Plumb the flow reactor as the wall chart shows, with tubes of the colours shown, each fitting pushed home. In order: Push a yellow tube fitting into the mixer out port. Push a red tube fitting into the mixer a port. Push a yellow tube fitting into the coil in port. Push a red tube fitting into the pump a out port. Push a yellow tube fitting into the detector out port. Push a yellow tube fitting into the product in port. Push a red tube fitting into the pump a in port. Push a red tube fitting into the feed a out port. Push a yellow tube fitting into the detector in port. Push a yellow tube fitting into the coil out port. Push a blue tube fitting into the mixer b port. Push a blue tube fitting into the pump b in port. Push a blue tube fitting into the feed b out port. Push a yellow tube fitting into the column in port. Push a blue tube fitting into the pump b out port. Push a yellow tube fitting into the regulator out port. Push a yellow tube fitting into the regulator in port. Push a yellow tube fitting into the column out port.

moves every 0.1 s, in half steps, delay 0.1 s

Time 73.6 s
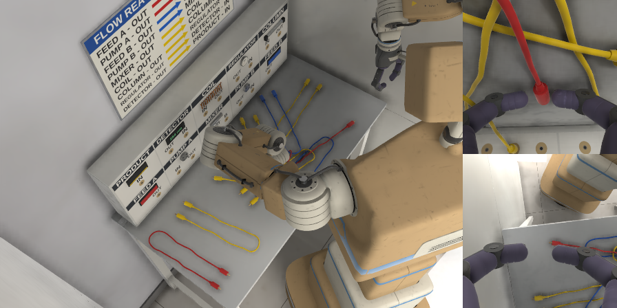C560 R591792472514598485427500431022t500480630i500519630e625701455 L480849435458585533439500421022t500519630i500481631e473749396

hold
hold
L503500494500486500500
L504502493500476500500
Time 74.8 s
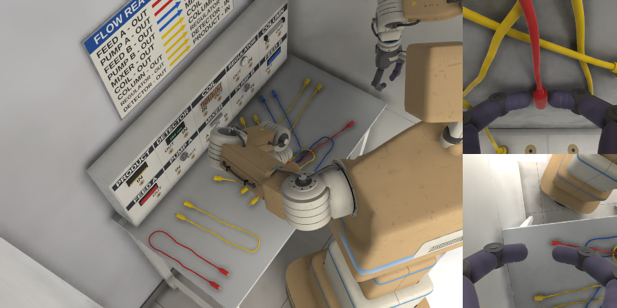C560 R591792472514598485427500431022t500480630i500519630e625701455 L480850435454585527449500414012t500515630i500485630e476752397

Li500505500
Lt500499498i500505497
Lt500491493i500517489
Lt500484488i500525480
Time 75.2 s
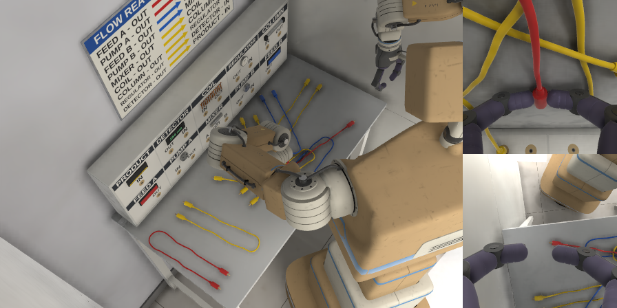C560 R591792472514598485427500431022t500480630i500519630e625701455 L480850435454585527449500414010t500514630i500488630e476752397

Lt500487492i500520487
Lt500490495i500516491
Lt500491496i500514493
Li500514492
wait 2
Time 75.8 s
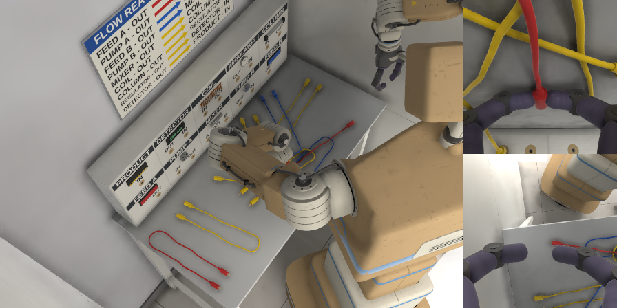C560 R591792472514598485427500431022t500480630i500519630e625701455 L480850435454585527449500414008t500513629i500488630e476752397

L502488498e501492506
L500478500e496484507
L500462502502502498500
L498450502505502497500
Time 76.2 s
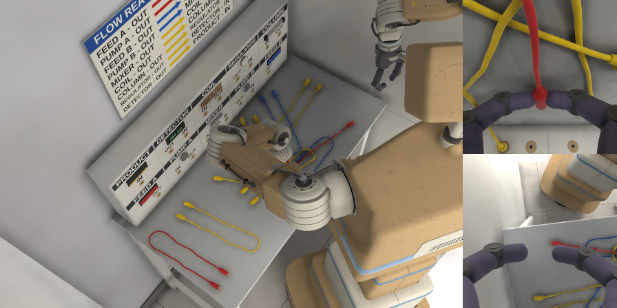C560 R591792472514598485427500431022t500480630i500519630e625701455 L480846435455585528448501414008t500513629i500488630e475749397

L490430508509504494500
L480422519514506492500t500490494i500516490
L460458537516508489500t500488493i500519488
L439504551519510487500t500489493e449474449
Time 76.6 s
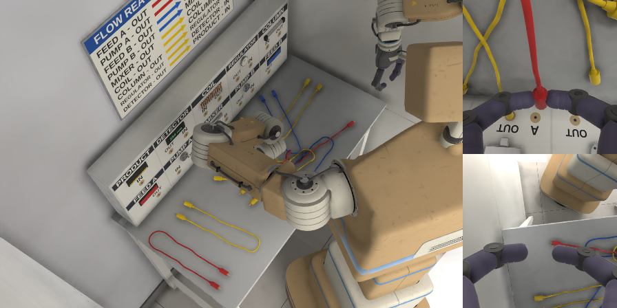C560 R591792472514598485427500431022t500480630i500519630e625701455 L476834440461584537446511417008t500513629i500488630e465741391

L430530558519510487500t500490494i500516490
L432532554518510489500t500488492i500519487
L445526542514508492500t500486491i500522485
L462516527509506496500t500484490i500525482
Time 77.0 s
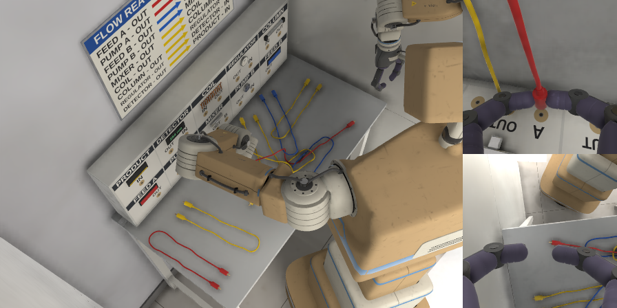C560 R591792472514598485427500431022t500480630i500519630e625702455 L463840450469583547443523421008t500513629i500488630e460740385

L481508513t500483488i500527479
hold
Lt500486491i500523484
Lt500490494i500518489
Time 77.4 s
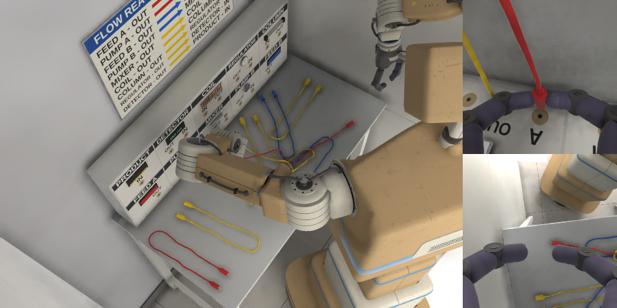C560 R591792472514598485427500431022t500480630i500519630e625701456 L460842453471582550441526423008t500513629i500488630e460742384

Lt500492495i500515491
hold
L499494504
L492490511498504498500
L485488513
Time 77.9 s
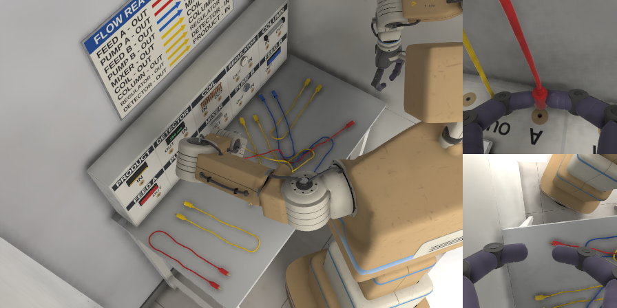C560 R591792472514598485427500431022t500480630i500519630e625701455 L459842453471582550441526423008t500513629i500488630e460742384

L484490511498504498500
L486494509
L488496510
L490496508
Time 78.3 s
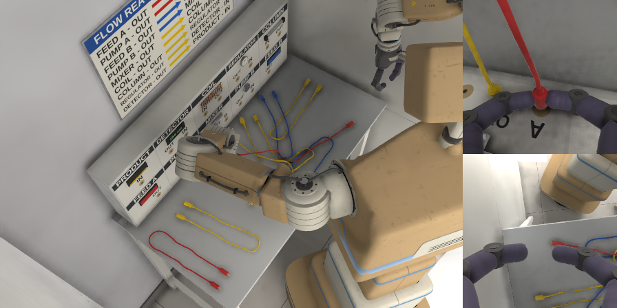C560 R591792472514598485427500431022t500480630i500519630e625701455 L456841456474583550440526424008t500513629i500488630e460740384

Lt500490494i500516489
Lt500488493i500519487
Lt500486491i500522484
Lt500484490i500525482
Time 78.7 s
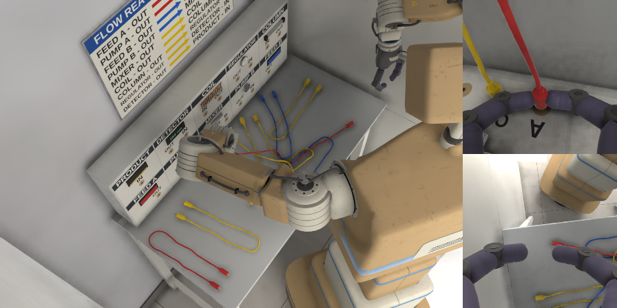C560 R591792472514598485427500431022t500480630i500519630e624702455 L455841456474583550440526425008t500513629i500488630e460741385

L495494503t500482487i500528477
L493494505t500481486i500529476
L493494507
L490492508
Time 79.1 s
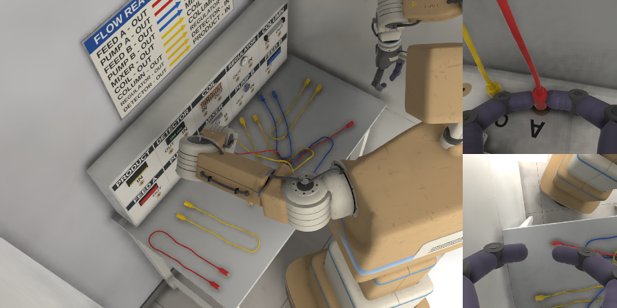C560 R591792472514598485427500431022t500480630i500519630e624702455 L455841456474583549440526425008t500513629i500488630e460741385

L488492510
L485492513
L485492513
L483492515
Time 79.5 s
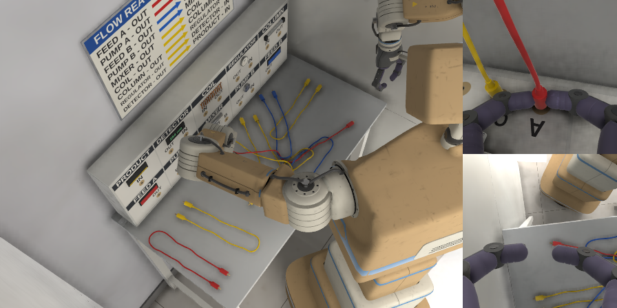C560 R591792471514598485427500431022t500480630i500519630e624702455 L454841457474583549440526425008t500513629i500488630e460741385

L481492515
hold
L493494507
L497496504
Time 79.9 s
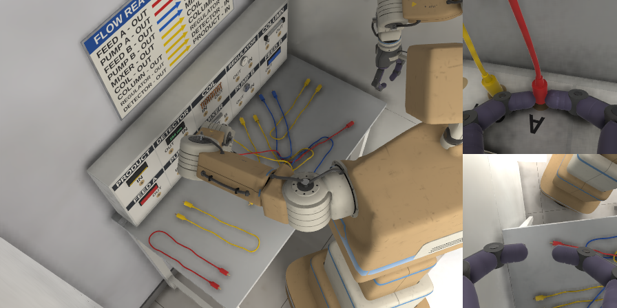C560 R591792472514598485427500431022t500480630i500519630e624702455 L453841458474583549440526425008t500513629i500488630e460741385

L500496502
hold
hold
L502498500t500489493i500518489
L502498498t500499499i500502499
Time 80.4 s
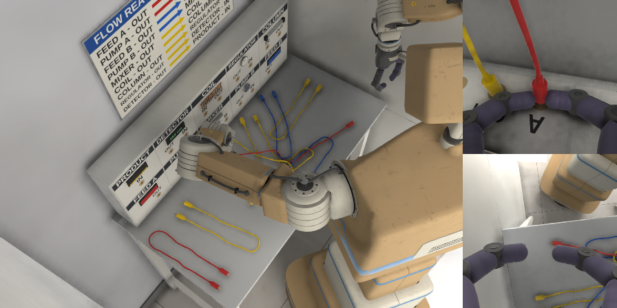C560 R591792472514598485427500431022t500480630i500519630e624702455 L453841458474583549440526424008t500513629i500488630e460741385

Lt500502500i500498500
Lt500504500i500496500
Lt500505500i500496500
hold
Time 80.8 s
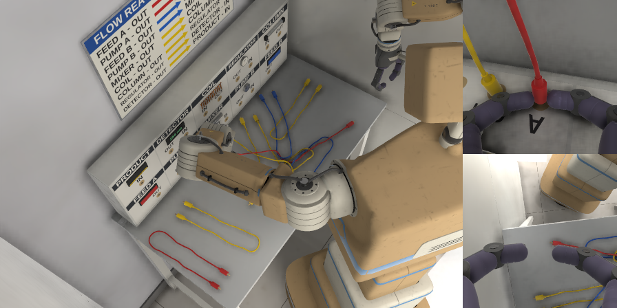C560 R591792472514598485427500431022t500480630i500519630e624702455 L453841458474583550440526424013t500516629i500486630e460741385

Lt500501500i500498500
hold
L504494499t500500501i500499501
L504494499
hold
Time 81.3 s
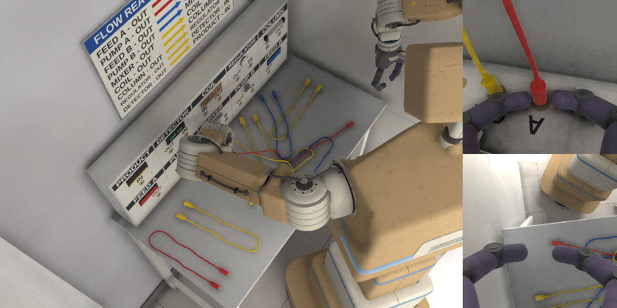C560 R591792472514598485427500431022t500480630i500519630e625701455 L453841458474583550440526424017t500518629i500484630e460741385

hold
L514500491e505498507
L524502482
L528504483
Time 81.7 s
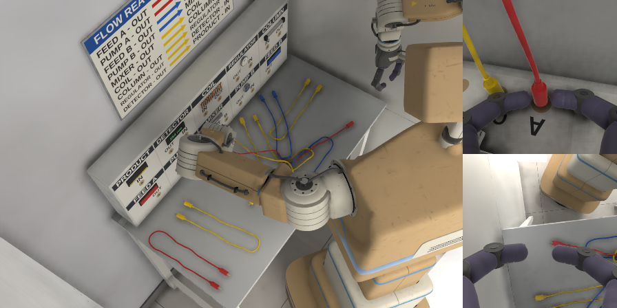C560 R591792472514598485427500431022t500480630i500519630e625701455 L454841457474583550440526424018t500518630i500483631e460741385

L521502486
L514500491
hold
hold
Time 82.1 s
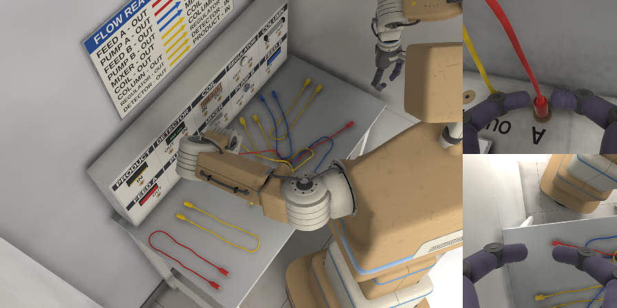C560 R591792472514598485427500431022t500480630i500519630e625701455 L458842455474583550440526424018t500518630i500483631e460741385

hold
hold
hold
L502498500
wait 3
Lt500494500i500505500
hold
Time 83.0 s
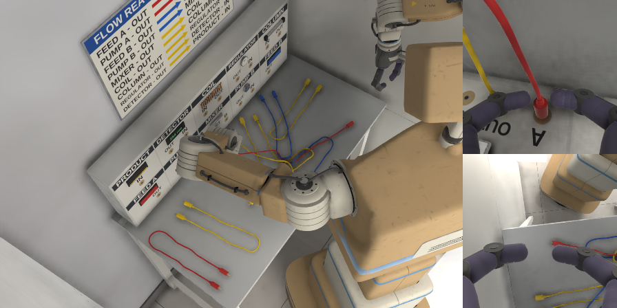C560 R591792472514598485427500431022t500480630i500519630e625701455 L457842455474583550440526424018t500518630i500483631e460741385

Li500505500
Lt500497500i500505500
Lt500501499i500501499
Lt500498497i500506496
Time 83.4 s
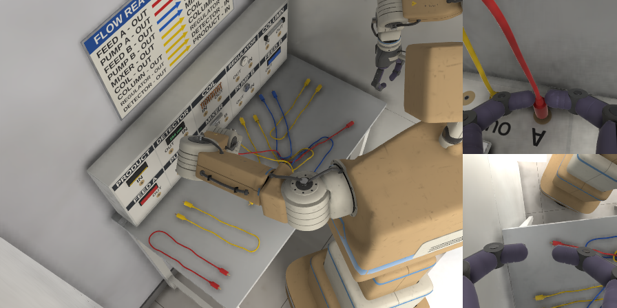C560 R591792472514598485427500431022t500480630i500519630e625701455 L458842455474583550440526424008t500513630i500488631e460741385

Lt500496496i500509494
hold
Lt500495498
Lt500494498i500509495
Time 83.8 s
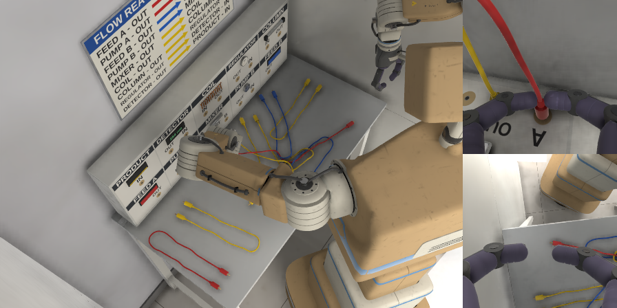C560 R591792472514598485427500431022t500480630i500519630e625701455 L458842455474583550440526425003t500512628i500491629e460741385

Lt500493497i500511494
Lt500492497i500513493
Lt500491495i500515491
L498494502t500490494i500517489
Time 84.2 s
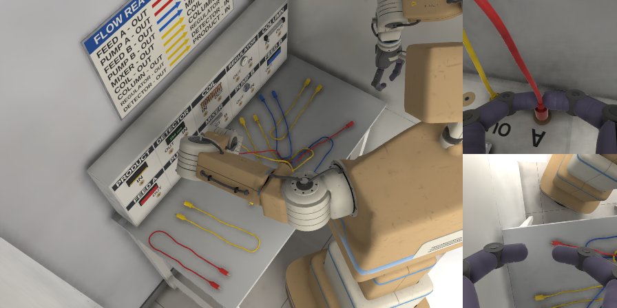C560 R591792472514598485427500431022t500480630i500519630e625701455 L458843455474583550440526424001t500510628i500492629e460741385

L494492501t500490494
L491492502
L489492506
L486492508
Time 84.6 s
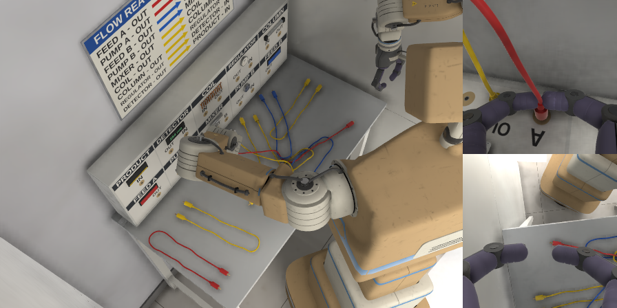C560 R591792472514598485427500431022t500480630i500519630e625701455 L458842455474583549440526425000t500509628i500493629e460741385

L484490511
L479490512
L477490514
L477490516
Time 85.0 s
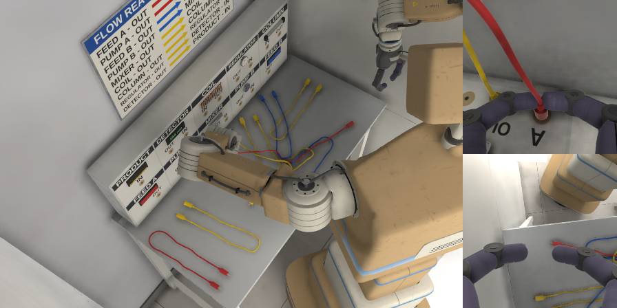C560 R591792471514598485427500431022t500480630i500519630e624702455 L457842455475583549439526425000t500509627i500493628e460741385

hold
hold
hold
hold
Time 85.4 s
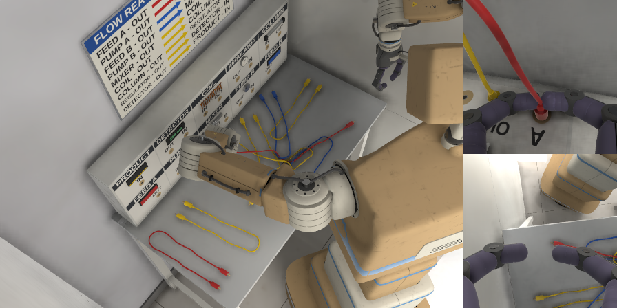C560 R591792472514598485427500431022t500480630i500519630e624702455 L457842455474583549439526425000t500509627i500493628e461741385

L487490506
L491490502
L494494499
L498496498
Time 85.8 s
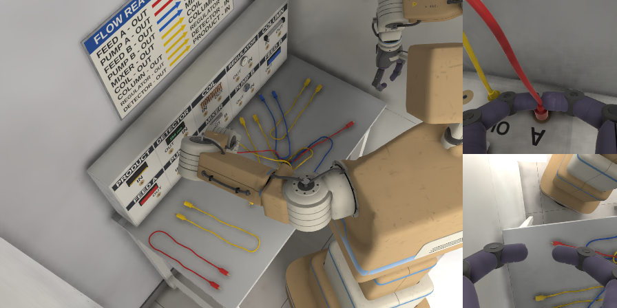C560 R591792472514598485427500431022t500480630i500519630e624702455 L457842455474583549440526425000t500509627i500493628e460741385

hold
hold
Lt500491496i500516491
Lt500495498i500510495
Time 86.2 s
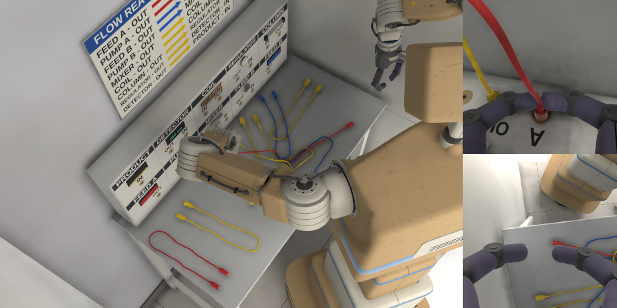C560 R591792472514598485427500431022t500480630i500519630e624701455 L457843455474583550440526425000t500509627i500493628e460741385

Lt500504501i500498500
Lt500510502i500489502
Lt500511502i500487502
Lt500508502i500487502
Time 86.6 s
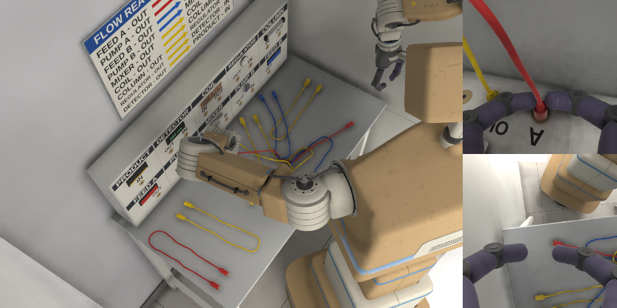C560 R591792472514598485427500431022t500480630i500519630e625701455 L456843455474583550440526424010t500515629i500488629e460741385

Lt500503501i500494501
Li500499500
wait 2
Li500501500
hold
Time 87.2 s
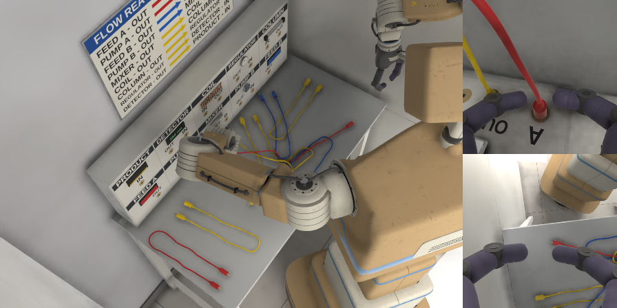C560 R591792472514598485427500431022t500480630i500519630e625701456 L456842455474583550440526424023t500520630i500481630e460741385

hold
L500490500
L498484502
L497476504
L500474500
L500480498
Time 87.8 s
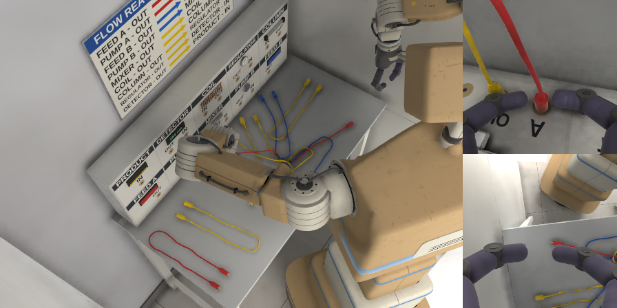C560 R591792472514598485427500431022t500480630i500519630e625701455 L456840456474583550440526425023t500520630i500481630e460740384

hold
hold
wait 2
L502494498
L505488493
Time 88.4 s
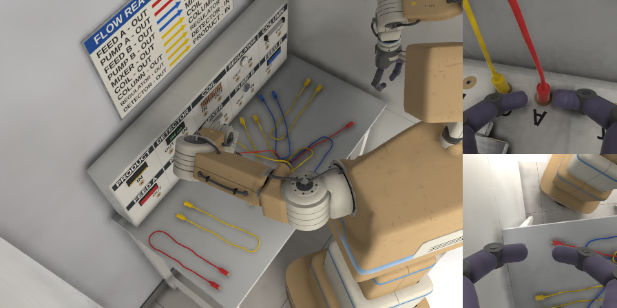C560 R591792472514598485427500431022t500480630i500519630e625701455 L455838456474583550440526424023t500520630i500481630e459739384

L509480487
L513470476
L517464465498496502500e488474489
L527470444491482502500e497478504
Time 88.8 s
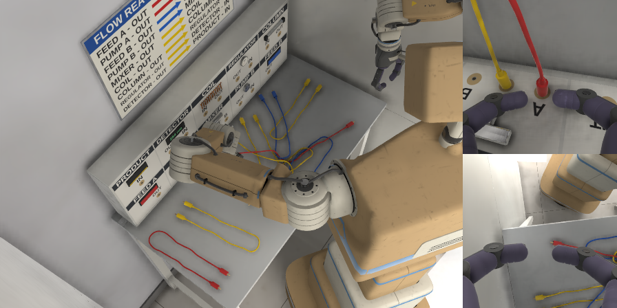C560 R591792472514598485427500431022t500480630i500519630e625701456 L457833451473583549441526424023t500520630i500481630e456735381

L535480425483468505500
L537492416478462506500
L535504413476460506500
L527518416476460506500
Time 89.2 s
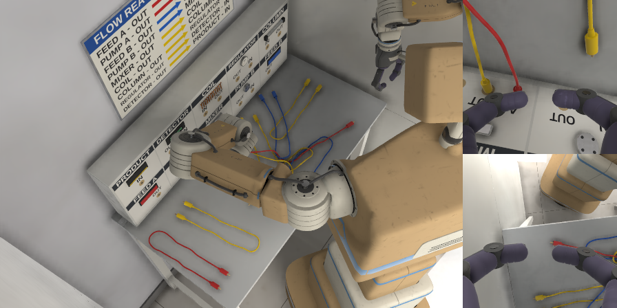C560 R591792472514598485427500431022t500480630i500519630e625701456 L463831437463586533457516411023t500520630i500481630e457734383

L518526420477460504500e540528545
L501532443481468502500
L489532471487478502500
L490522488494488501500
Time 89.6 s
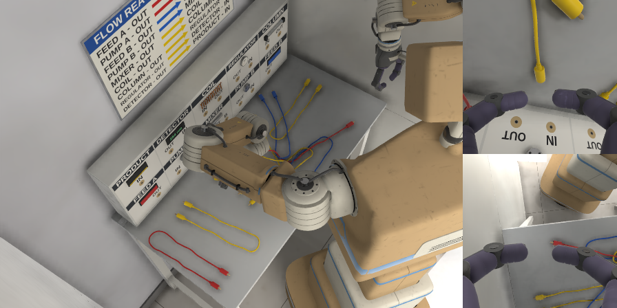C560 R591792472514598485427500431022t500480630i500519630e625701455 L464837424456589512479502402023t500520630i500481630e463739390

hold
L502498498
hold
L502500500
L493516505t500497498i500505498
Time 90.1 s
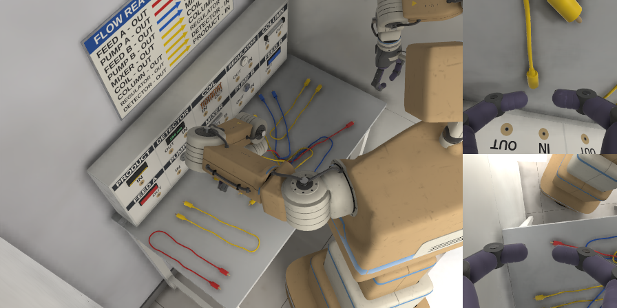C560 R591792472514598485427500431022t500480630i500519630e625701456 L463840423455589509482501402023t500520630i500481630e465741391

L486532511t500497500i500502500
L486536511t500496498i500507497
L490532508500500500500t500501501i500499501
L493522505t500497499i500506498
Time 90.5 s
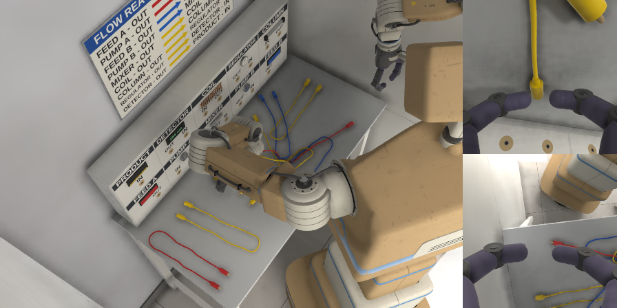C560 R591792472514598485427500431022t500480630i500519630e625701455 L460846425455589508482500402015t500517629i500485629e466744391

L497516504t500501501i500497502
L500506502
hold
Lt500501501
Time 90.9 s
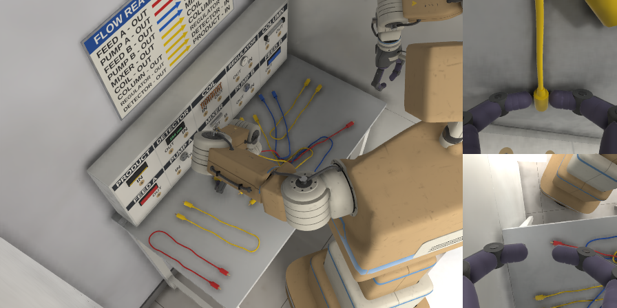C560 R591792472514598485427500431022t500480630i500519630e625701456 L459850426455589508482500402016t500517629i500484630e467747391

Lt500501501
Lt500495501i500504501
hold
Li500505500
L502500498t500501500i500501500
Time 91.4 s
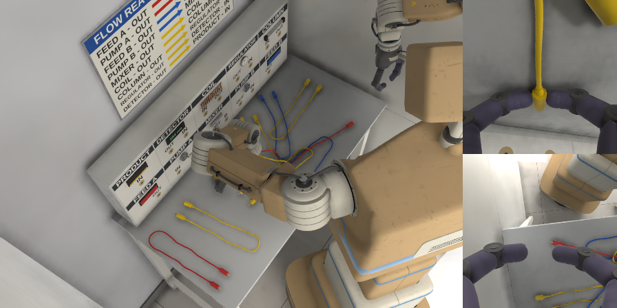C560 R591792472514598485427500431022t500480630i500519630e625701455 L459850426455589508482500402010t500513630i500486631e467747391

Lt500494495i500512492
Lt500486490i500523484
Lt500481486i500529477
Lt500485490i500524483
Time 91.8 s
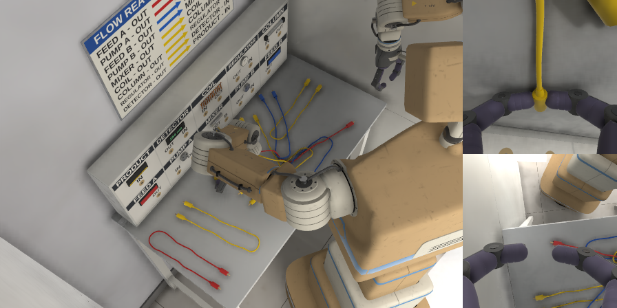C560 R591792472514598485427500431022t500480630i500519630e625701455 L459850426455589508482500402008t500512628i500488629e467747391

Lt500485491i500524484
Lt500488493i500520488
Lt500491495i500515491
Lt500489494i500518489
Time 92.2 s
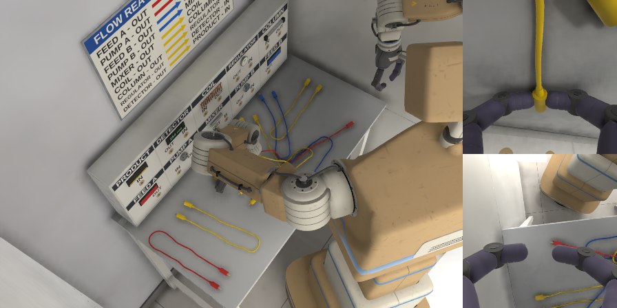C560 R591792472514598485427500431022t500480630i500519630e625701455 L459850426455589508482500402007t500512629i500488629e467747391

Lt500487492i500521486
L502496498t500484489i500525482
L503488496t500482488i500527479
L505478497i500527480
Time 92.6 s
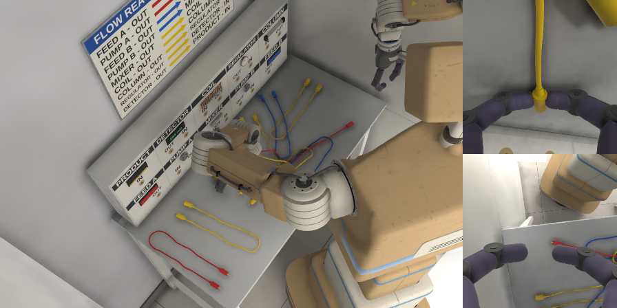C560 R591792472514598485427500431022t500480630i500519630e625701455 L459850426455589508482500402007t500512629i500488629e467747391

L509464498500502500500t500486491i500523484
L513452496500504500500t500490494i500519489
L519432498500512500500t500492496i500514492e487460504
L522414502500518502500t500491495i500516491
